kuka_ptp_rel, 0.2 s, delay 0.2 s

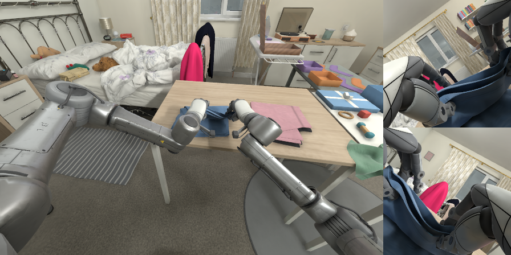R joints 36 28 -37 109 0 -49 45, 733 -64 847, 61 26 -75, 69 29 67, 0, tips 16 37 135, 26 53 135, 7 55 136, -11 52 132. L joints 80 47 -101 112 -9 -74 116, 718 52 847, 66 -8 -75, -74 9 -67, 13, tips 19 -50 131, 24 -98 138, 6 -59 138, -11 -76 132. Torso joints 544. Base. Camera 140 14 1252, 75 13 -65, 16 -99 0

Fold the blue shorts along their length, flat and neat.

R: PTP_REL {A1 -4.63, A2 -1.48, A3 0.83, A4 1.25, A5 -5.40, A6 3.76, A7 0.16}
R: GRIP(0.0)
L: PTP_REL {A1 -2.05, A2 -1.14, A3 -1.57, A4 0.69, A5 -4.99, A6 -3.86, A7 1.41}
L: GRIP(0.1)
SET_torso({t1 -1.0})
